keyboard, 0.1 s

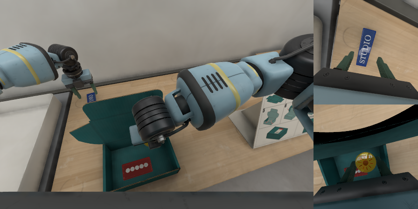R -23 405 186, -7 97 25, 96 0 28, 57. L -354 442 443, 0 100 0, 91 0 41, 68. Base. Head 0 50. Camera 1317, 0 77 64, 100 0 0

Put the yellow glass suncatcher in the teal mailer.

R> f9 x4 L> a1 f9 s1
